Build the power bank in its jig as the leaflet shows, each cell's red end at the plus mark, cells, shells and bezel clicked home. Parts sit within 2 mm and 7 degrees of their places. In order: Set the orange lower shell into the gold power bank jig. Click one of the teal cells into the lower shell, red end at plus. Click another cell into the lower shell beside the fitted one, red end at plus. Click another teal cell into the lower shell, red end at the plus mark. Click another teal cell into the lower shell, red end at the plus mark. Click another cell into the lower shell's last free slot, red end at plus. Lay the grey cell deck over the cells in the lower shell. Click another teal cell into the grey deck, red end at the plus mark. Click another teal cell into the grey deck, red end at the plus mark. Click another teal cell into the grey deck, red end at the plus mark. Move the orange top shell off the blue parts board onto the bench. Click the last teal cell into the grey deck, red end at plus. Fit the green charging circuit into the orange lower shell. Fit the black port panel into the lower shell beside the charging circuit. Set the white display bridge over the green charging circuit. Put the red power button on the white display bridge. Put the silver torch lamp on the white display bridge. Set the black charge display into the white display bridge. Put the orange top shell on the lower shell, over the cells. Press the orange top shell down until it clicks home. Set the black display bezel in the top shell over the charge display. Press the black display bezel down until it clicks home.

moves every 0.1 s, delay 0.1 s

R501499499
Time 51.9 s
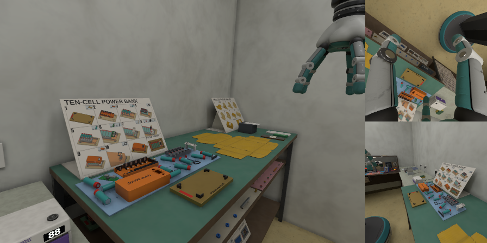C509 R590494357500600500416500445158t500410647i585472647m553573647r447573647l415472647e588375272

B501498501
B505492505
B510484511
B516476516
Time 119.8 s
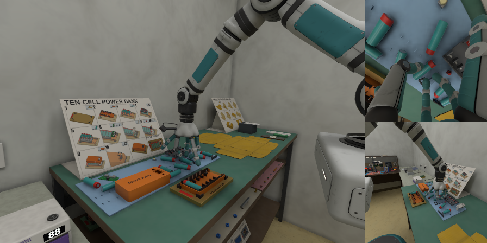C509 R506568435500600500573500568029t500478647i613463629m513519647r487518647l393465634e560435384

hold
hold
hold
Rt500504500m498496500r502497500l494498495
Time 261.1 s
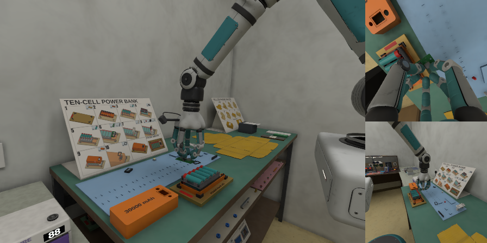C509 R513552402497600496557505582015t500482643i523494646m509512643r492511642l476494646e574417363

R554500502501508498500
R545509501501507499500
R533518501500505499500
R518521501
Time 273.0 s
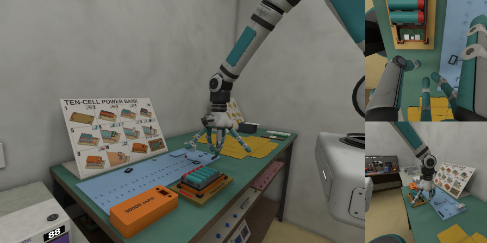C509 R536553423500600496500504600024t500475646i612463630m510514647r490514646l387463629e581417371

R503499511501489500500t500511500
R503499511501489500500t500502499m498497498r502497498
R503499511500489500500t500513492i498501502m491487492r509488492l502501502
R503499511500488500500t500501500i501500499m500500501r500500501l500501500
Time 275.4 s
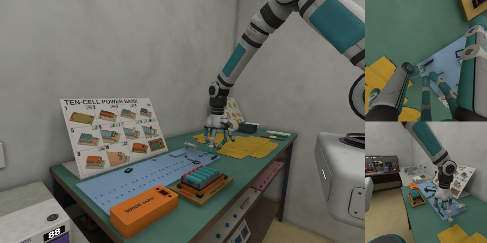C509 R540560449501600500421501561013t500485646i611464631m508512647r491512647l387464629e578426387

R501508501
R501507501500499501500
R501506501
R501505500
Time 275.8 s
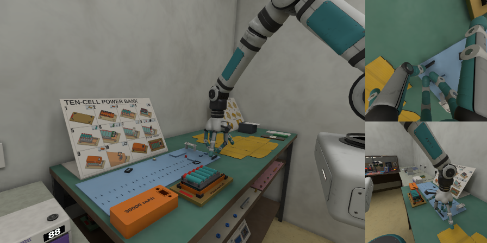C509 R540564450500600500420500560013t500485646i611464631m508512647r491512647l387464629e577428389

R501504499
R501503499
R501503500
R500502500
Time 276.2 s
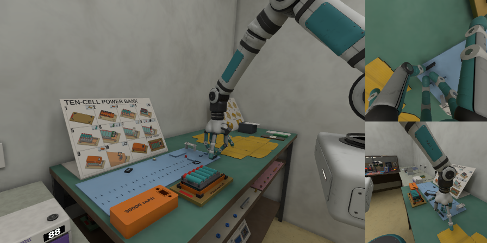C509 R540565450500600500420500560013t500485646i611464631m508512647r491512647l387464629e577429390

hold
hold
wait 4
R500504500
R499509500
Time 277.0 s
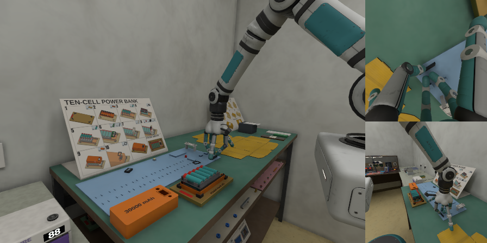C509 R540566450500600500420500560013t500485646i611464631m508512647r491512647l387464629e576429390

R499510500
R500508500
hold
hold
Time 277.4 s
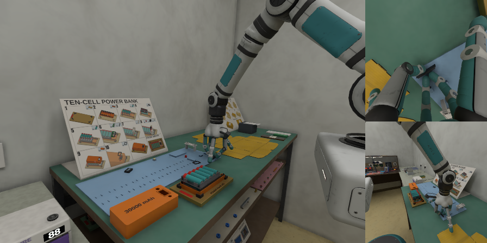C509 R540570450500600500420500560013t500485646i611464631m508512647r491512647l387464629e575431392

R501499499
hold
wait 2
Rt500503500m497497500r503497500
Rt500504500m497495500r504496500
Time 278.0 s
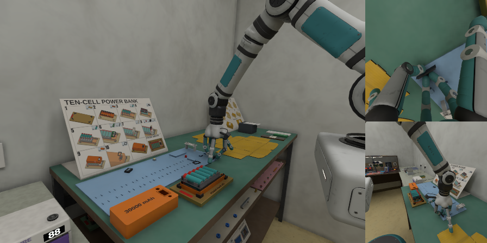C509 R540570450500600500420500560012t500486646i611464631m508511647r491511647l387464629e575431392

Rt500505500m497495499
Rt500505500m496494500r504495499
Rt500505500m495494501r505494501
Rt500501499m496496501
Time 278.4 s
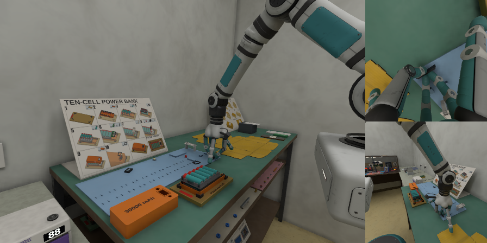C509 R540569450500600500420500560004t500490647i611464631m507507648r493508648l387464629e575431392

Rt500504497i500500499m496497496r504497496l502500502
Rt500508495i497501503m495495493r505495493l506501505
Ri494502505
Rt500508496i494502505m494494495r506494495l506502505
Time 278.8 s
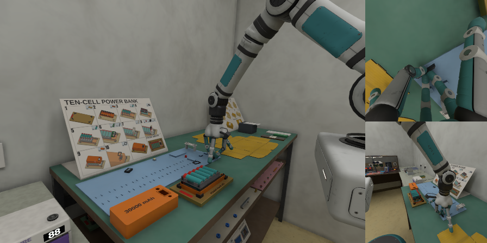C509 R540570450500600500420500560002t500490647i608465633m506506648r494507648l390464632e575431392

Ri494502505l506502505
Ri494502504l506502505
Rl506502504
R501495499l506502504
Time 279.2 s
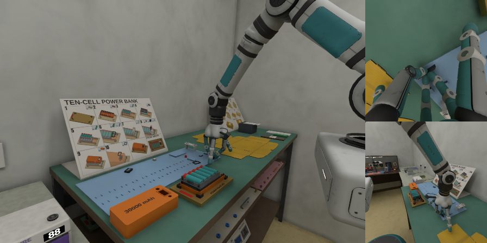C509 R540570450500600500420500560002t500491646i601467640m506507648r494507648l397466637e575431392

R501485498500501500500l506502504
R499479490500510500500l507502504
R497482475499525500500l507502504
R496489463499536501500
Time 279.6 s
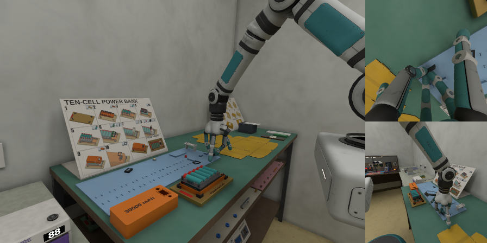C509 R539563445500600499432500573002t500491646i595469643m506507648r494507648l405469642e577426386

R495495458499541501500l505502503
R495498456499544502500
R494499456499545502500
R495499457500544502500
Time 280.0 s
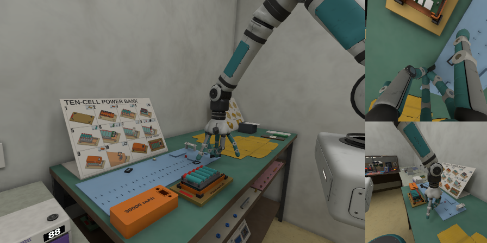C509 R537562429497600500480500598002t500491646i595469643m506507648r494507648l410471645e578420376

R495499457500543502500
R495499459500541502500
R496499462500539502500
R497500468500532502500
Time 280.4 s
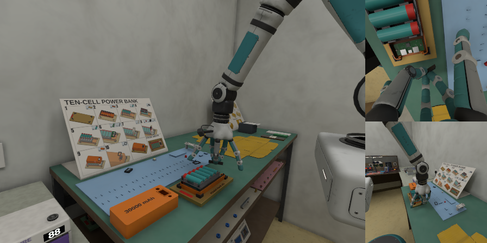C509 R534562411495600503541500591002t500491646i595469643m506507648r494507648l410471645e579416367

R498502478500522501500
R499503489500513500500
R500502496
hold
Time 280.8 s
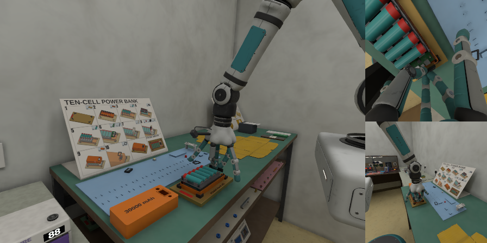C509 R533563403495600505566500575002t500491646i595469643m506507648r494507648l410471645e579415364

hold
hold
hold
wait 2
R500500500503502498500
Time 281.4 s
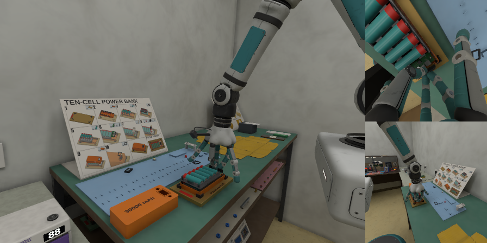C509 R533563403495600504566500576002t500491646i595469643m506507648r494507648l410471645e579415364

R499500500505503496500
R499500500504502497500
hold
R501500499
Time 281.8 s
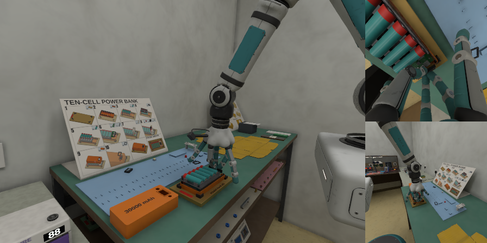C509 R533563403499600509568493573002t500491646i595469643m506507648r494507648l410471645e577416363

hold
R501500499
R502500500
R502500500499500499500
R501500500498500498500
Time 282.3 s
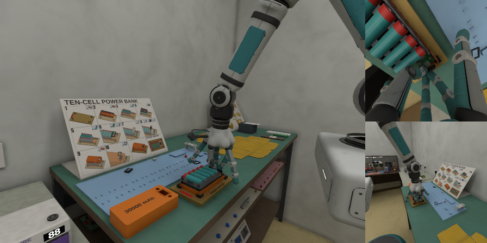C509 R533564403500600509568493573002t500491646i595469643m506507648r494507648l410471645e577416363

R501500500498500497500
R501500501498500497500
R501500500498500498500
R500500500
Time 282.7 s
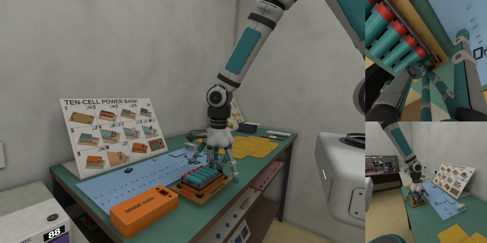C509 R533564403504600506567493574002t500491646i595469643m506507648r494507648l410471645e575417364

R501500500499500499500
R501500500
R501501500
hold
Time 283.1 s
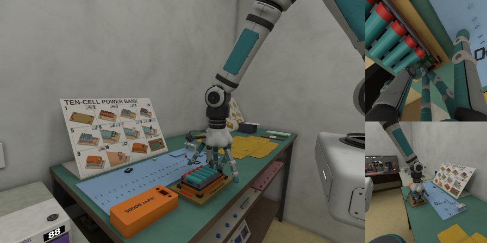C509 R533564403505600505567493574002t500491646i595469643m506507648r494507648l410471645e575417365

hold
R501500500
hold
hold
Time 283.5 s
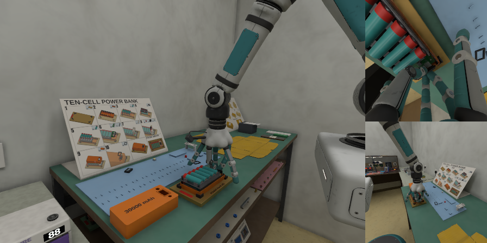C509 R533565403505600505567493574002t500491646i595469643m506507648r494507648l410471645e574417365

hold
R501498501
R500497501500499500500
R500497500502499501500
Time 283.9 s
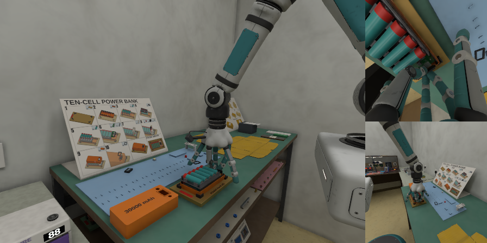C509 R533564403505600505567493574002t500491646i595469643m506507648r494507648l410471645e575417365

R501499500503499503500
R502500500503500504500
R502500500503500503500
R501500500502500502500
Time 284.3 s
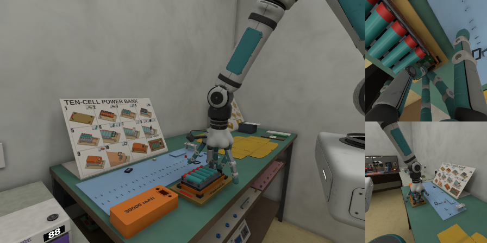C509 R533564403501600509567492574002t500491646i595469643m506507648r494507648l410471645e576416364

R500500499501500502500
R501500499
R501500500501500501500
hold
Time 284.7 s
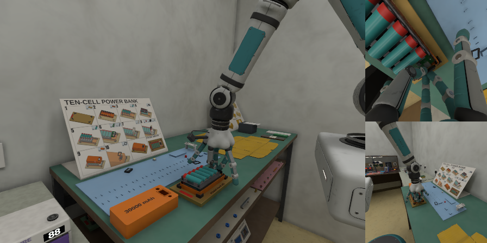C509 R533564403499599511567492574002t500491646i595469643m506507648r494507648l410471645e576416363

R501500500
hold
hold
R501500500
